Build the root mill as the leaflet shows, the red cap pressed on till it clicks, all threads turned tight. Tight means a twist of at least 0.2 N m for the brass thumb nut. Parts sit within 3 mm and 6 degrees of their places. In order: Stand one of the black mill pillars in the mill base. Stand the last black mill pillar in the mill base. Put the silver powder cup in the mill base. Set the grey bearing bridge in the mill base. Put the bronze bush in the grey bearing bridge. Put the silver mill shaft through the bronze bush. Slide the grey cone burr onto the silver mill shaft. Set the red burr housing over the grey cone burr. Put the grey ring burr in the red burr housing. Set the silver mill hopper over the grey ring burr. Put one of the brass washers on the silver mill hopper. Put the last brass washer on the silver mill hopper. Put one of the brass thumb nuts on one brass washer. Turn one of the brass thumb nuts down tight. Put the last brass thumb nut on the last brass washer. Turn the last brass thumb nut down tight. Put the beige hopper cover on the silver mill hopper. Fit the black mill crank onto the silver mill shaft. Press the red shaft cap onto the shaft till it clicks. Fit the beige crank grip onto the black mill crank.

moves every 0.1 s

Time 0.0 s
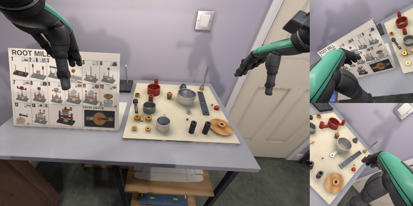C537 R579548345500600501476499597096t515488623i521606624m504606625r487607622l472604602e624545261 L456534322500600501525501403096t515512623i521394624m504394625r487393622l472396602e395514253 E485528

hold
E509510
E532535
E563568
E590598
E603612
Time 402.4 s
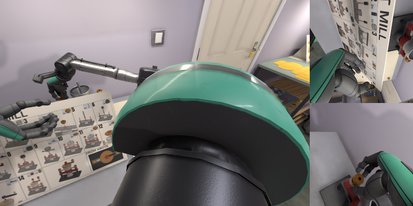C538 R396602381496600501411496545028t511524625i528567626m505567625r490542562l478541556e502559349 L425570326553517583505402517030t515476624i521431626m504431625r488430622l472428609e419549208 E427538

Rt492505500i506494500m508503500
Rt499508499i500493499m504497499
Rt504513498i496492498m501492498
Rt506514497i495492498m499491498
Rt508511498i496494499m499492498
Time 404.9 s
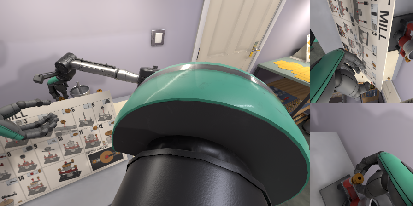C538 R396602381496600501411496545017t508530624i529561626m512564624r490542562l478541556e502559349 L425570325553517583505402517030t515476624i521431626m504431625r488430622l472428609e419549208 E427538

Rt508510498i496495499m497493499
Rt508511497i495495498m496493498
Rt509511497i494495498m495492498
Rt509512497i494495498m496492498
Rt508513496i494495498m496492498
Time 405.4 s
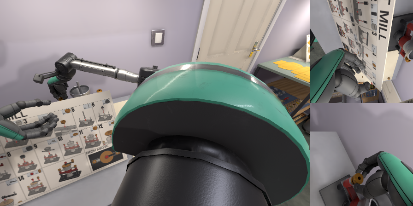C538 R396602381496600501411496545019t515528625i523564626m506561625r490542562l478541556e502559349 L425570325553517583505402517030t515476624i521431626m504431625r488430622l472428609e419549208 E427538

Rt507514496i495494498m497492498
Rt506514496i496493498m498492498
Rt503500500i498501500m498500501
Rt502497500i499503500m496503501
Rt502496499i500504499m496504500
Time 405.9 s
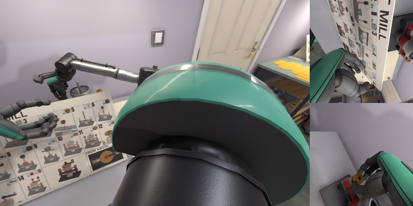C538 R396602381496600501411496545022t520526625i519567626m500560625r490542562l478541556e502559349 L425570326553517583505402517030t515476624i521431626m504431625r488430622l472428609e419549208 E427538

Rt499497500i503503500m499505500
Rt492498500i508500500m504507500
Rt487500500i511496500m509507500
Rt487503500i510493500m511506500
Rt493505500i505494500m508502500
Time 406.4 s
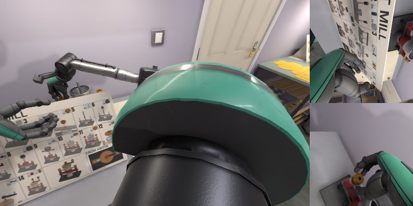C538 R396602381496600501411496545026t507525625i531564626m510569625r490542562l478541556e502559349 L425570326553517583505402517030t515476624i521431626m504431625r488430622l472428609e419549208 E427538

Rt500510499i499493499m504496499
Rt505514498i495492498m500491498
Rt506513497i495492498m499491498
Rt508510498i496494499m498492498
Rt508510498
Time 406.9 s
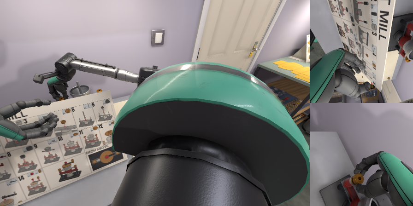C538 R396602381496600501411496545018t508530625i529561626m512564625r490542562l478541556e502559349 L425570326553517583505402517030t515476624i521431626m504431625r488430622l472428609e419549208 E427538

Rt509510498i495495498m496492498
Rt509511497i494495498m495492498
Rt509512497i494495498m495492498
Rt508513496i494495498m496492498
Rt507514496i494494498m497491498
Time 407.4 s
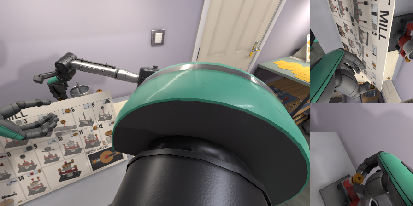C538 R396602381496600501411496545020t516528625i522565626m505561625r490542562l478541556e502559349 L425570326553517583505402517030t515476624i521431626m504431625r488430622l472428609e419549208 E427538

Rt506514496m498492498
Ri497493498m499492498
Rt502499499i499502499m496501500
Rt501496499i500505499m496504500
Rt499496499i502504499m497505500
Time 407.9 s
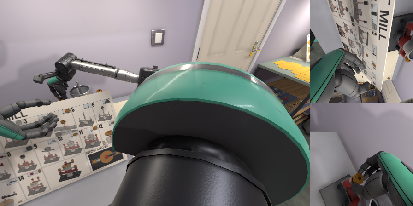C538 R396602381496600500411496545024t521526624i519569625m500560625r490542562l478541556e502559349 L425570326553517583505402517030t515476624i521431626m504431625r488430622l472428609e419549208 E427538

Rt495497500i506501500m502506500
Rt489500500i510497500m507507500
Rt487502500i511494500m510507500
Rt490504500i508494500m509504500
Rt497507500i502493500m505498500
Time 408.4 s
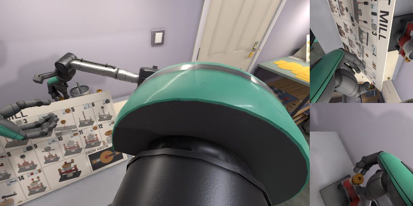C538 R396602381496600501411496545025t506527624i532563625m511569625r490542562l478541556e502559349 L425570326553517583505402517030t515476624i521431626m504431625r488430622l472428609e419549208 E427538

Rt503512499i496492499m502493499
Rt506514498i494491499m499491499
Rt508511498i495494499m499492498
Rt508510498i496495498m498493498
Rt509510498i496495498m497493498
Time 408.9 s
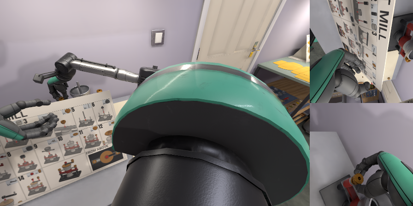C538 R396602381496600501411496545018t509530625i529561626m511564625r490542562l478541556e502559349 L425570325553517583505402517030t515476624i521431626m504431625r488430622l472428609e419549208 E427538

Rt509511497i495495498m496493498
Rt509511497i494495498m495492498
Rt509512497i494495498m496492498
Rt508513497i494494498m496491498
Rt507513496i495494498
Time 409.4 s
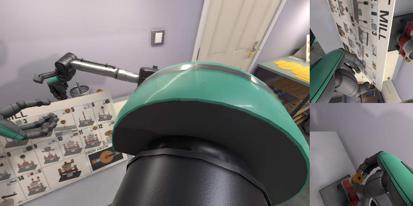C538 R396602381496600501411496545019t517528625i521565626m504560625r490542562l478541556e502559349 L425570325553517583505402517030t515476624i521431626m504431625r488430622l472428609e419549208 E427538

Rt506514496i496493498m498492498
Rt503500499i498501499m497500500
Rt502497499i500504499m496503500
Rt501496499m497504500
Rt497497500i504502500m500505500
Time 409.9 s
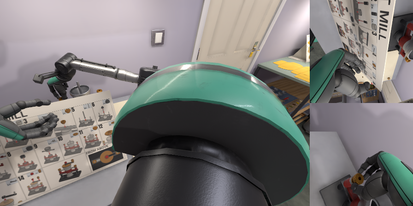C538 R396602381496600501411496545025t520525624i519569625m499561625r490542562l478541556e502559349 L425570326553517583505402517030t515476624i521431626m504431625r488430622l472428609e419549208 E427538

Rt491498500i509499500m505507500
Rt487501500i512495500m510507500
Rt488503500i510494500m510506500
Rt495506500i504494500m507501500
Rt501510499i498493499m503495499
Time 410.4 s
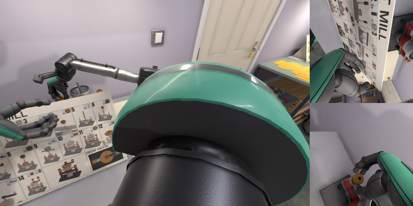C538 R396602381496600501411496545022t506528624i532562625m511569625r490542562l478541556e502559349 L425570326553517583505402517030t515476624i521431626m504431625r488430622l472428609e419549208 E427538

Rt506514498i494491498m500491498
Rt508511498i495493499m498491498
hold
Rt508510498i496495499m498493498
Rt508511497i495495498m497493498
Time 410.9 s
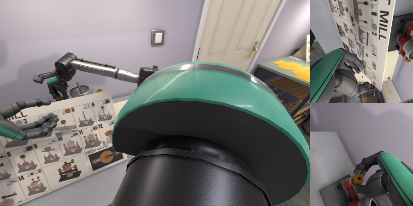C538 R396602381496600501411496545018t510529625i529561626m511564625r490542562l478541556e502559349 L425570326553517583505402517030t515476624i521431626m504431625r488430622l472428609e419549208 E427538

Rt509511497i494496498m496492498
Rt509512497i494496498m495492498
Rt508513496i494495498m496491498
Rt507514496i494494498m497491498
Rt506514496m498492498
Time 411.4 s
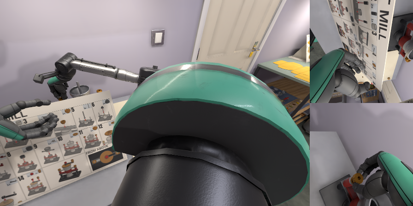C538 R396602381496600501411496545019t518528625i520565626m504558625r490542562l478541556e502559349 L425570325553517583505402517030t515476624i521431626m504431625r488430622l472428609e419549208 E427538

Rt503501500i497500500m497499501
Rt502498500i499503500m496502501
Rt501496499i500505499m496504500
Rt499497500i503503500m498505500
R500500500t494498500i507500500m503506500
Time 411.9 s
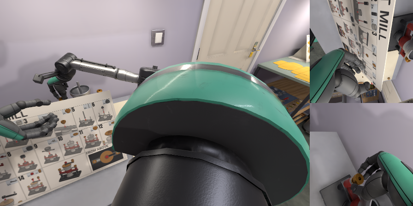C538 R396602381496600501411496545027t520524625i520570626m499562625r490542562l478541556e502559349 L425570326553517583505402517030t515476624i521431626m504431625r488430622l472428609e419549208 E427538

Rt488500500i511496500m508507500
Rt487502500i511494500m511506500
Rt491504500i506494500m508503500
Rt499509499i500493499m504497499
Rt504513498i496491498m501493498
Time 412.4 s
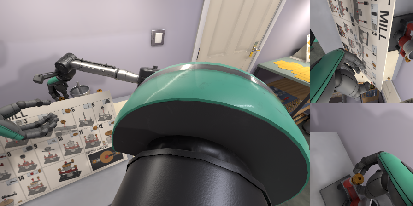C538 R396602381496600501411496545019t507530624i531561625m511567625r490542562l478541556e502559349 L425570326553517583505402517030t515476624i521431626m504431625r488430622l472428609e419549208 E427538

Rt506514497i495492498m499491498
Rt508510499i495494499m499492499
Rt508510498m498493498
Rt509510498i495495498m497493498
Rt509511497i495495498m496492498
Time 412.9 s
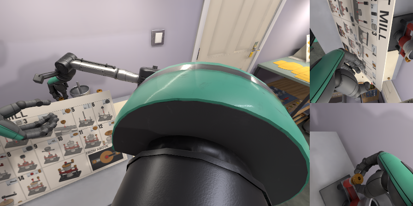C538 R396602381496600501411496545018t510529625i528562626m510564625r490542562l478541556e502559349 L425570325553517583505402517030t515476624i521431626m504431625r488430622l472428609e419549208 E427538

Rt509511497i494495498m495492498
Rt509512497i494495498m495492498
Rt508513496i494494497m496491497
Rt507514496i495494498
Rm499492498
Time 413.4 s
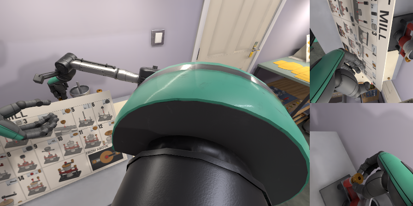C538 R396602381496600501411496545019t519528625i519566626m503559624r490542562l478541556e502559349 L425570325553517583505402517030t515476624i521431626m504431625r488430622l472428609e419549208 E427538

Rt502499500i498501500m497500501
Rt502496500i500504500m496503501
Rt500496499i501504499m497504500
Rt496497500i505502500m501506500
Rt490499500i509498500m506507500
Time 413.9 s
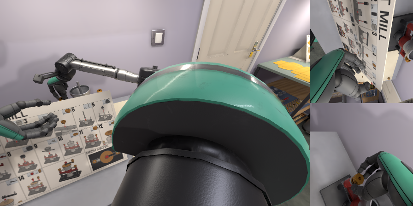C538 R396602381496600501411496545028t518524625i522570626m501564625r490542562l478541556e502559349 L425570326553517583505402517030t515476624i521431626m504431625r488430622l472428609e419549208 E427538

Rt487501500i512494500m510507500
Rt489504500i509493500m510504500
Rt496507499i503493499m506499499
Rt502511499i497492499m502494499
Rt506514497i494492498m500491498
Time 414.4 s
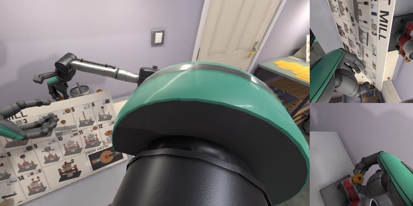C538 R396602381496600501411496545018t507530624i531560625m512565625r490542562l478541556e502559349 L425570326553517583505402517030t515476624i521431626m504431625r488430622l472428609e419549208 E427538

Rt508511498i495494499m499492498
Rm498493498
Rt508510498i496495498m497493498
Rt509511497i495495498m496493498
Rt509512497i494496498m496492498
